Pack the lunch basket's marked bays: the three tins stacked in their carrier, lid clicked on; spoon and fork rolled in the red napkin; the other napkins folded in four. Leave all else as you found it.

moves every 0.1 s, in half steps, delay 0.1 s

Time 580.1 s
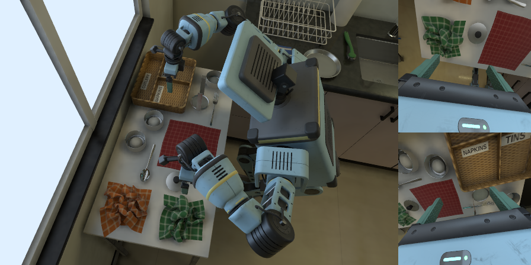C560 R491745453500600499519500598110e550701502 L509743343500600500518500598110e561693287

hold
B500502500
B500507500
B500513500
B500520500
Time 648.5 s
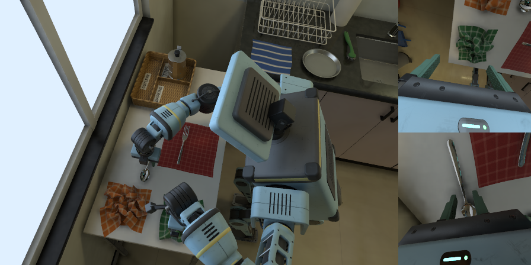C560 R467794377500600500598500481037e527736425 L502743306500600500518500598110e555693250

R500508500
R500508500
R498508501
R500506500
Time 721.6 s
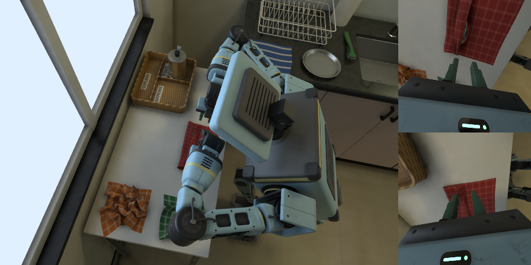C560 R529780427490599502598510481030e559723499 L518780371481598504596520481029e508716295

hold
R500500500
hold
hold
R510506497499500498500 L510506499499500496500
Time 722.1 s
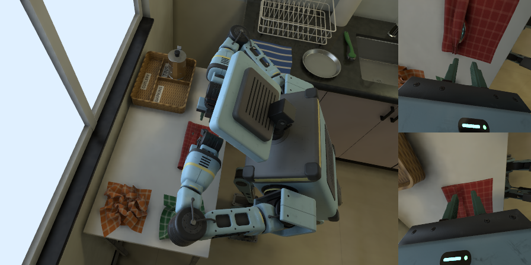C560 R530780427491600502598509481030e560723499 L519780370483598503597517481029e508716295

R524514495499500496497 L522514498498500492500
R535520492498500494500 L534520496498500488500
R543524491498500492500e499506498 L544524493498500486497
R545526491500500492500e498504499 L546526493497500484500
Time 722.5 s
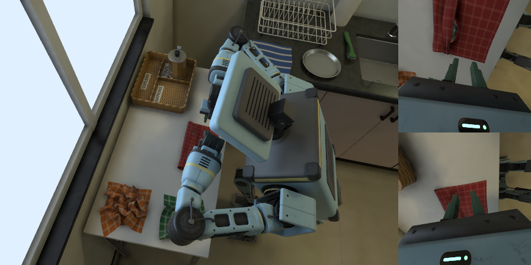C560 R537784426495600501598505481027e559725499 L525784370491600502598509481028e507719296

R543528489500500492500e496506501 L544528493495500485500
R535536492498500494500e493520498 L534534496497500488500
R524540495499500496500e494522500 L524540497500500492500
R512536497 L512536498
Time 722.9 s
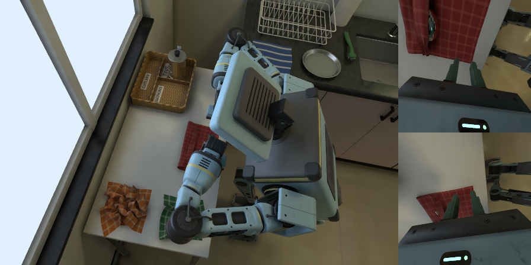C560 R544791424499600500598501481027e558728499 L533791369500600500598501481026e505723298

R506528498 L504528499
R500516500 L498514501
R500510500 L500510500
R500508500 L500508500
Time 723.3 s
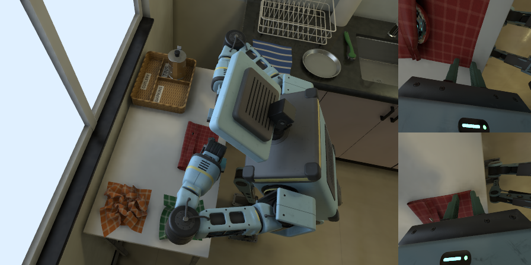C560 R545795424500600500598500481027e557730499 L533795369500600500598500481026e505726298

R500508500 L500508500
R500508500 L500506500
R500506500500500500497 L498504501
R500506500500500500496 L498504501
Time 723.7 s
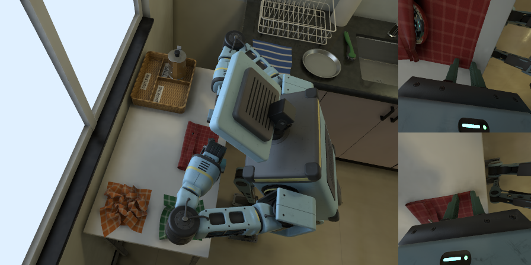C560 R545796424500600500598500481026e557731499 L533796369500600500598500481026e505727298

R498506501500500500490
R498506501500500500503
hold
hold
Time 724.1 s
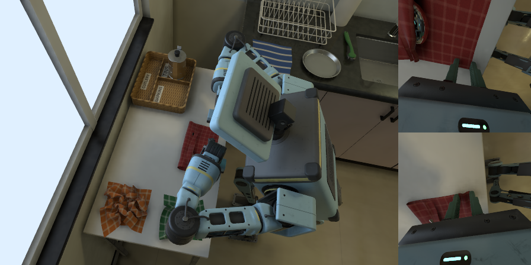C560 R545796424500600500598500481026e557731499 L533796369500600500598500481026e505727298

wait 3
R498506501500500500494 L498502501500500500494
R494504502500500500490 L494502502500500500490
R492504502 L492502502
R492504502500500500494 L492502500500500500494
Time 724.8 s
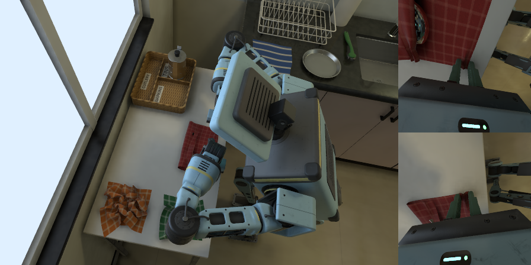C560 R544796424500600500598500481016e557731499 L533796369500600500598500481016e505727298

R492504502 L494502500
R492504502500500500497 L494502502500500500497
R492504502 L492502502
R492504502 L494502502
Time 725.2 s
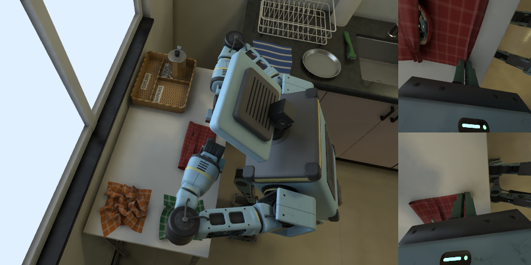C560 R543796424500600500598500481005e558731499 L531796369500600500598500481005e505727298

hold
L498502501
R499504502500502500495 L498502501500500500495
hold
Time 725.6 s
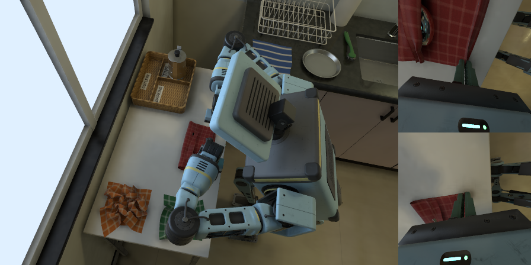C560 R542796424500600499598500481002e558731499 L531796369500600500598500481002e505727298

L498502501
R498504501
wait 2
R496498501501500498500 L496496501499500498500
R492490502501500496500 L494490500499500496500
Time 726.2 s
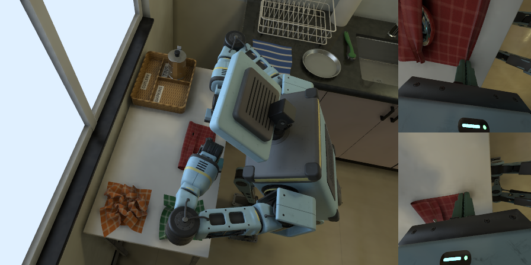C560 R542796424501600499598499480002e557731499 L531796369500600500598500481002e505727297

R488482502498500492500 L490484501498500492500
R486476502497500490500 L488480503498500492500
R485476505498500488500 L487478504497500490500
R482478503498500486500 L484478503498500488500
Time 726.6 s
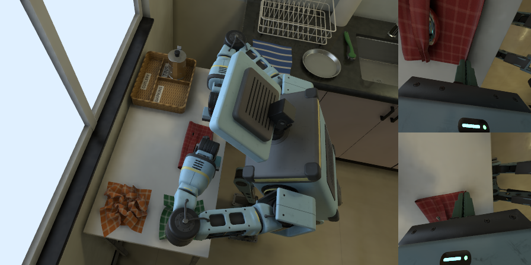C560 R539792425507600498598493480002e558730499 L529793370505600499598494481002e505726296

R482480503498500486500 L482480503498500486500e502494493
R480482504498500486500 L482482503498500486500
R480482504497500484500e494492493 L482482503496500487500
R478482504495500485500 L482484503495500485500
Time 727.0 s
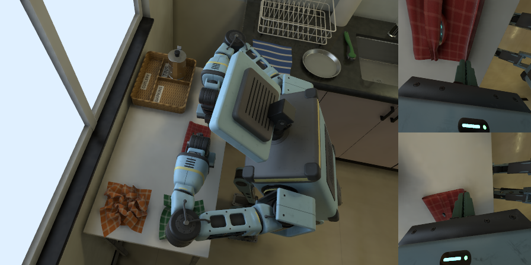C560 R535788426517598497597483481002e556729498 L525788370515599497597484481002e505726296

R476484505497500484500 L482486503497500484500
R476490505497500484500 L480486504497500484500
R476492505497500484500 L478490504497500484500
R476494505497500484500 L478494504497500484500
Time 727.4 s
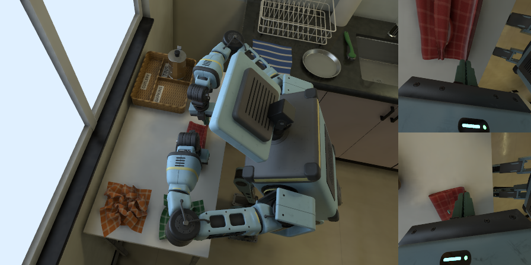C560 R530785427529596494594471481002e554729495 L521785371527596495594472481002e505728297

R474494504497500484500 L478494504495500485500
R474494504497500482500 L476492505495500485500
R475496505497500482500 L476494505497500484500
R475500505497500484500 L476496505497500482500e497508518
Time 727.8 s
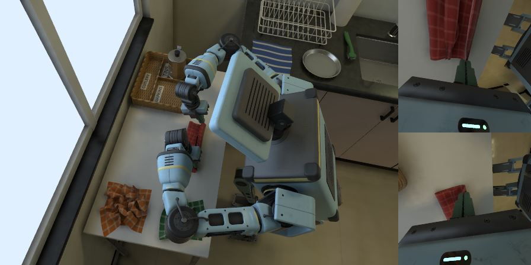C560 R525784428541591492589458482002e550731492 L516783372538592492590461483002e504730300

R475502505497500484500 L478500504497500482500e497510518
R476504505497500482500 L478504504497500482500e496514522
R476508505497500482500 L478506504496500480500
R474506504495500483500 L476504505496500480500
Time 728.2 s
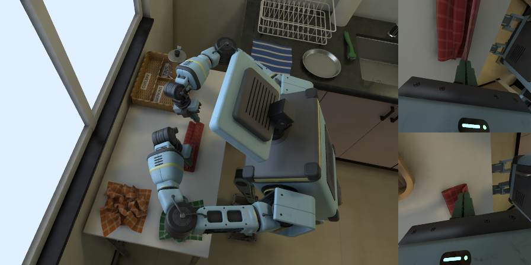C560 R519784429552585490583447483002e545733487 L511784373551586490584448484002e503733305

R476508505497500482500 L478506504497500482500
R476508505497500482500e479500471 L480508504497500482500
R478512504497500484500e478494469 L480510504495500483500
R478512502497500484500e477494465 L480512504495500483500
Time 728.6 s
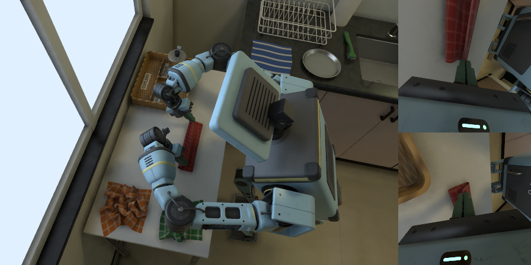C560 R514786430563577487575436485002e541734481 L506785374562577488576437485002e503738311

R482510503498500488500e483494472 L484510503498500486500
R488506503498500492500e488496481 L490506501499500490500
R496502501499500496500 L496502501
R498502501
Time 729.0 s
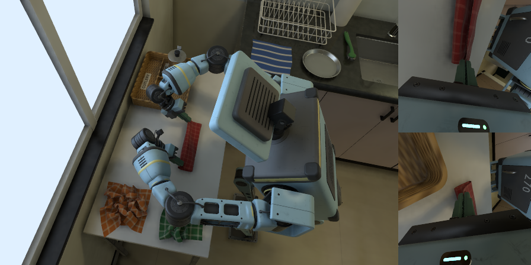C560 R511788431569571486570430486002e538734477 L503787374569571487569429486002e503741315

hold
hold
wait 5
R498500501 L498500501
R494502502501500502500 L496502501
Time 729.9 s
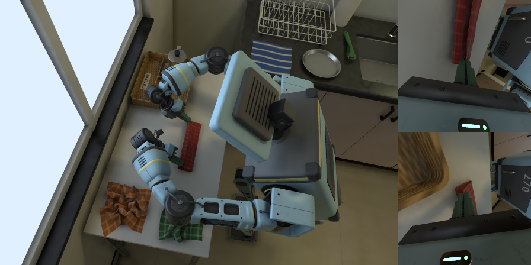C560 R511788431569571486570430486002e538734476 L503787374569571487570430486002e503741315

R492504500501500504500 L496502501
R490504501501500504500 L494502502501500502500
R488504502500500506500 L492502502
R488504502500500506500 L492502502501500502500
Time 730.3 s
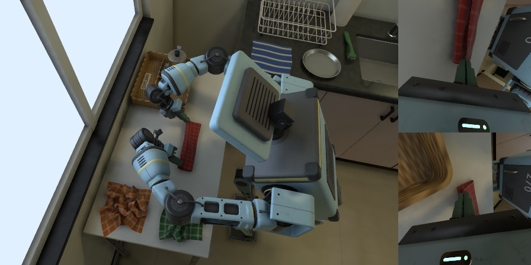C560 R509789431567573487571431486002e537734476 L502787375569572487570430486002e503741315

R490504501502500506500 L494504502499500502500
R490502501 L494504502499500504500
R488502502501500504500 L494502500
R488504502502500506500 L494502500501500502500
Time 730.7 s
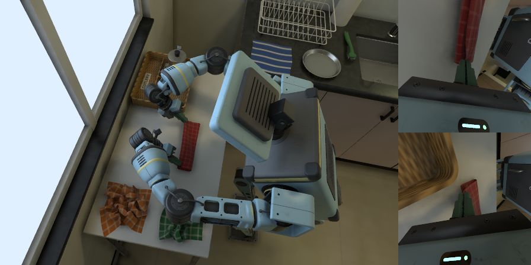C560 R506789431564575487574434485002e537734475 L501788375567573487572432486002e503740316

R488504502502500506500 L492502502501500502500
R490504501500500506500 L494502502
R492504500 L494502502501500502500
R494502502501500502500
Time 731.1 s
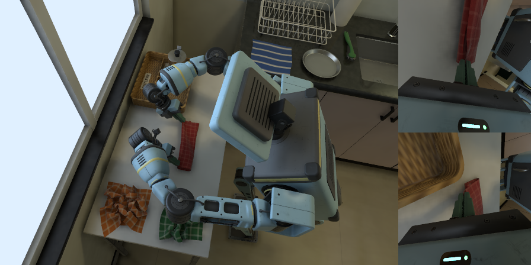C560 R504790431561578488577438485002e537733475 L499788375566574487573433486002e503740317

hold
hold
hold
R498502501501500502500 L498500501
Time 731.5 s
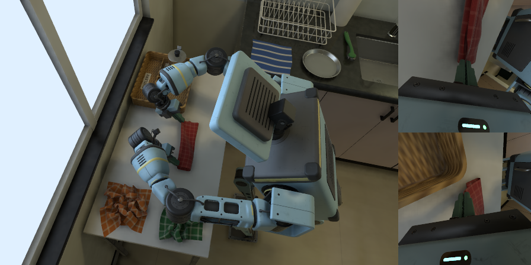C560 R503790432561579488577438485002e537733474 L499788375566574487573433486002e503740317

R494502502501500504500 L496502499501500502500
R492502502501500504500 L494502500
R490502501502500506500 L494502502501500502500
R490502501500500506500 L494502502501500504500
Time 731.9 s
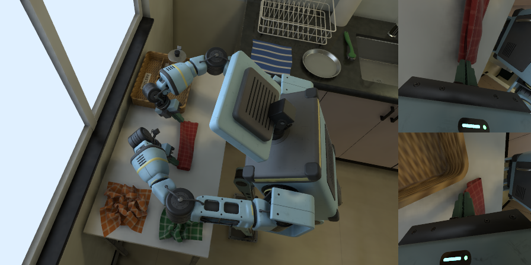C560 R502791432559580488579440484002e537733474 L498788375565575488574434486002e503740317

R490502501500500506500 L494504502
R490504501502500506500 L492504500501500502500
R490504501502500506500 L492504502501502502500
R490502503502500506500 L492502502501500504500
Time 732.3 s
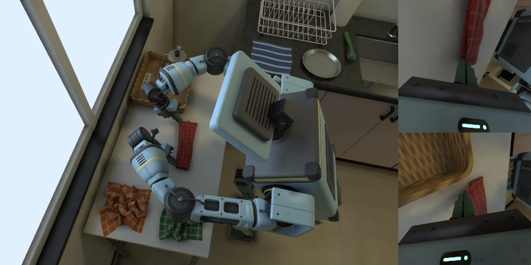C560 R500792432555583489581444484002e536733474 L496789376563576488575436485002e503740318

R490502503502500508500 L494502502499500504500
R490502501502500508500 L494502500499500504500
R490502501500500506500 L494504502
R492502500499500504500 L494504502501500502500
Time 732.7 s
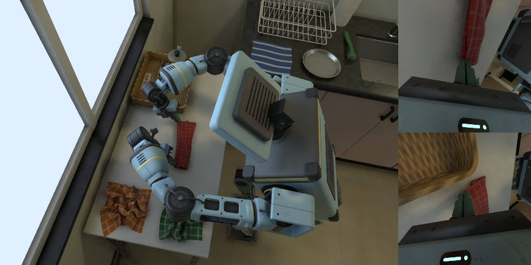C560 R498792432551586490584448483002e537732474 L495790376561578488577438485002e503740318

R494502502501500504500 L496502501
hold
hold
hold
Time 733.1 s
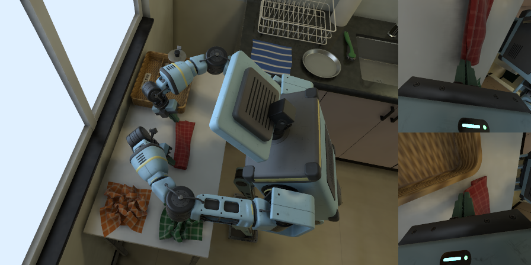C560 R497792433549587490585450483002e537732474 L494790376561579488577438485002e503740318

R504498499500500500511 L504498499500500500511
R510494497500500500524 L508494498500500500524
R512492498 L510490497
R510492499500500500503 L508490498501500502506
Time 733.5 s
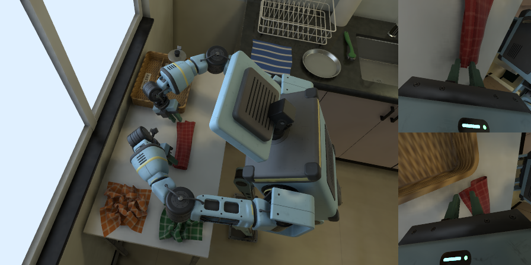C560 R499791432549587490585450483026e537731475 L496789376560579488577438485026e503740317

R498492499501500502500 L496492501501500504500e501486496
R485492498501500504504 L482494501502500506500e500486506
R475488499500500508500 L467490501503500510500e501484510
R470484498502500514509 L462486499504500513500
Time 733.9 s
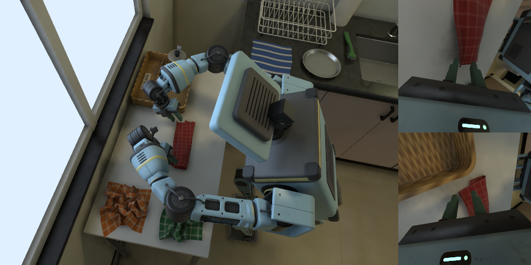C560 R496789432546588491587453483031e537730475 L492787376557582489580442484027e503737317

R479480492503500518500 L470482490504500520500
R490478482504500520510 L482482480505500524503
R499474475504500522500 L486478475505500525500
R502476472504500520509 L488478472505500525500
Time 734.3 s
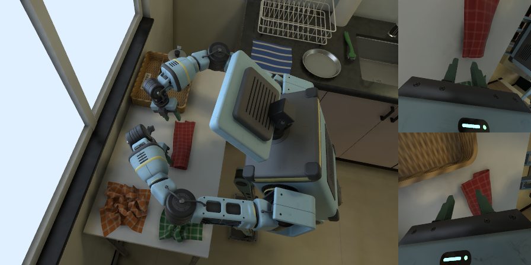C560 R493785429533594493592467482050e538725475 L487783373543590492588456482030e503732311

R502478472504500520500 L490478472505500525500
R504480472504500520505e509472503 L491480469505500524500
R508482471503500518500e509470502 L494480464502498522500e513472446
R514488469502500514505 L496484459504500522500
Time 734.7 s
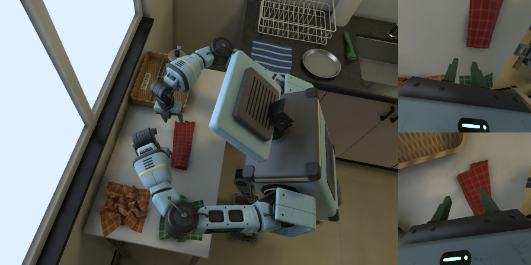C560 R494780422519598496596481481064e540719476 L485779366526597495595474481030e505726299

R516492470503500512500 L498486457504500520500
R516496470503500512504 L500490456503500516500
R516496468502500512500 L502490458502500514500
R518496468502500512505 L502488458503500516500
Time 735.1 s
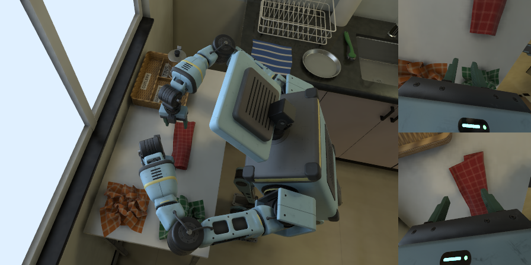C560 R498779416510599498598490481073e541716476 L485776356513599497597487481030e508723286

R518494468502500512500 L501488456503500516500
R516494470502500512500 L502490458502500514500e524490447
R513496475503500510500 L502492466503500512500e521490458
R509498483502500506500 L501494477502500508500
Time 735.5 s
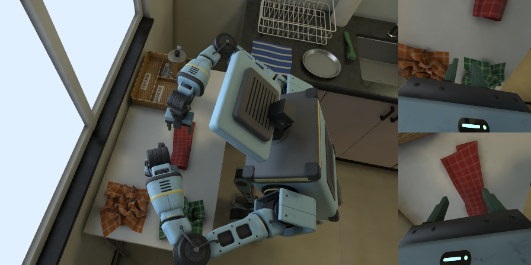C560 R501778409501600500598499480078e541713474 L486774348502600500598498481030e513722276

R503498491
L499500498
L500500500
hold
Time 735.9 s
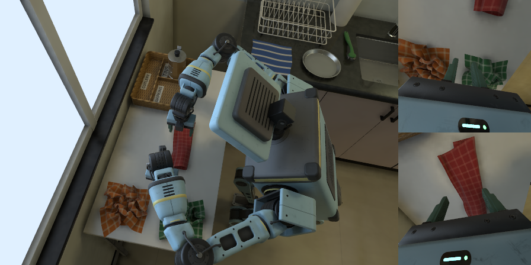C560 R502777408500600500598500480078e541713473 L486773346500600500598500481030e513722274

hold
R503508495
R507518488
R509526481
R510530476
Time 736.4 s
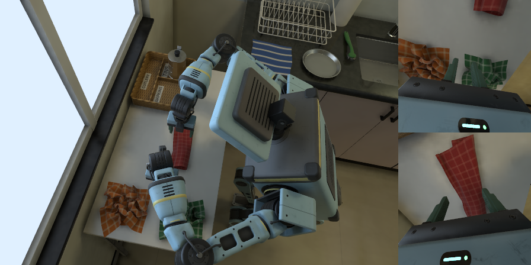C560 R502780406500600500598500481078e540714472 L486773346500600500598500481030e513722274

R512534476
R509538481e490510488
R507542489e491512490
R503540495
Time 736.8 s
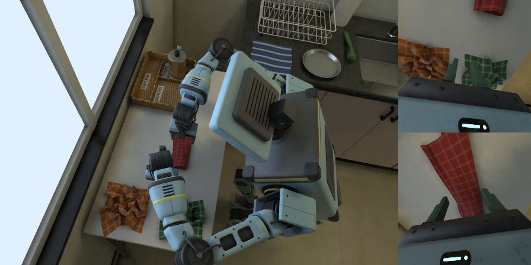C560 R505788402500600500598500481078e537717469 L486773346500600500598500481030e513721274

R499534498
R499524498
R500514500
R500508500
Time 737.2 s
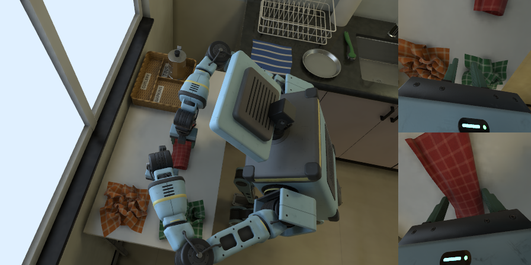C560 R505794401500600500598500481078e536720469 L486774346500600500598500481030e513721274

R500506500
R500508500
hold
R500504500500500500497
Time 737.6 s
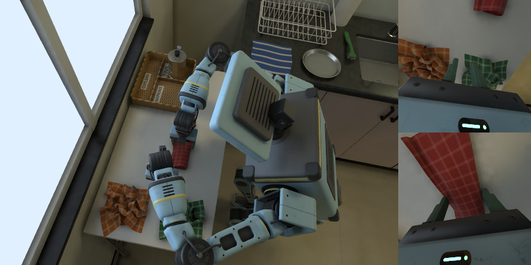C560 R505796401500600500598500480078e536720469 L486773346500600500598500481030e513721274

R500502500
R502502499500500500497
R504500499500500500497
R504500501
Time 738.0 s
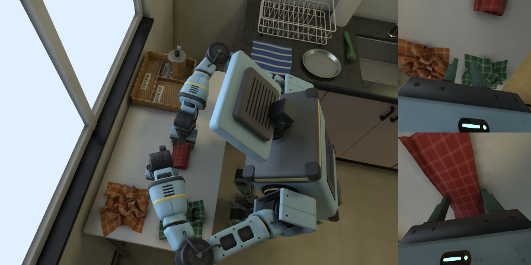C560 R505796401500600500598500481072e536721469 L486773346500600500598500481030e513721274

R502500501500500500497
R502500499
R504500499500500500497
R504500499
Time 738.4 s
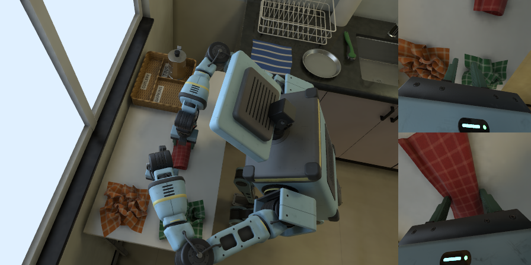C560 R506796401500600500598500480066e536720469 L486773346500600500598500481030e513721274

R502500499500500500497
R502500499
R504500499500500500497
hold
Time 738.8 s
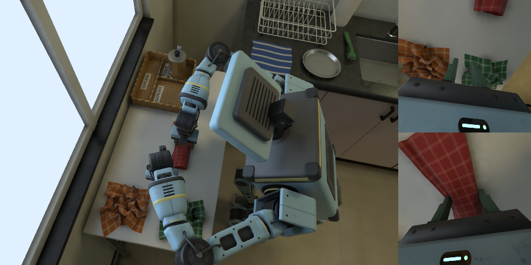C560 R506796401500600500598500480060e536720469 L486773346500600500598500481030e513721274

R502500499500500500497
hold
R500500500500500500497
hold
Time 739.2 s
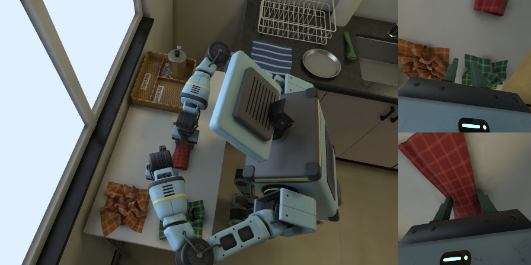C560 R507796401500600500598500481054e536720469 L486773346500600500598500481030e513721274

R500500500500500500497
hold
R500500500500500500497
hold
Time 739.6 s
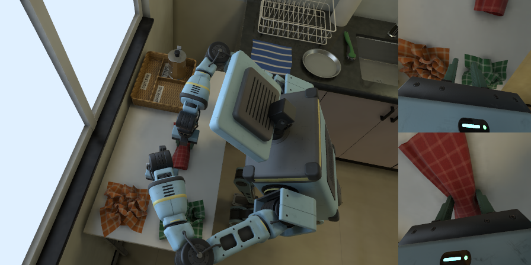C560 R507796401500600500598500481048e536720469 L486773346500600500598500481030e513721274

R500500500500500500497
hold
R500500500500500500497
hold
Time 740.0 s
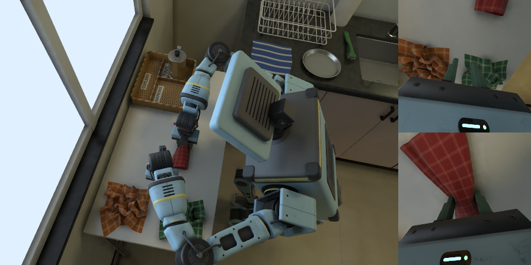C560 R507796401500600500598500481042e536720469 L486773346500600500598500481030e513721274

R501500502500500500497
hold
R500500500500500500497
hold
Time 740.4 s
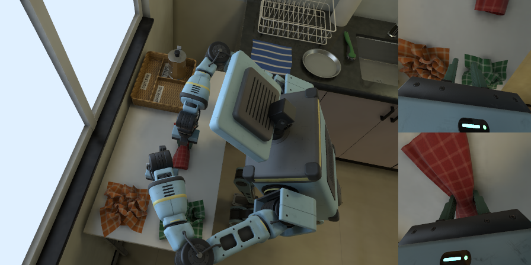C560 R507796401500600500598500481037e536720469 L486773346500600500598500481030e513721274

R500500500500500500497
hold
R500500500500500500497
hold
